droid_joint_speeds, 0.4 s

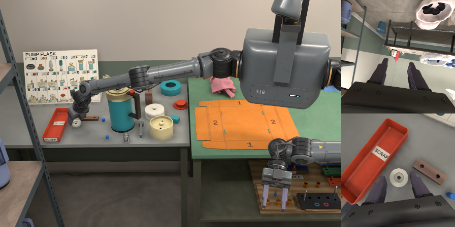R joints 77 65 133 39 31 22 87, 75 -973 793, -27 -46 -85, -86 51 0, 58. L joints 71 28 -98 117 -9 -89 106, 537 20 924, 92 0 -39, 0 100 0, 49. Torso joints 335. Base. Camera 1417 -69 1876, -79 -23 -57, -26 96 -3

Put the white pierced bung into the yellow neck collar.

[-0.40, 0.14, 0.51, -0.32, -0.10, 0.16, -0.06, 0.38, 0.00, 0.00, 0.00, 0.00, 0.00, 0.00, 0.00, 0.47, 0.000, 0.000, 0.000, 0.000]
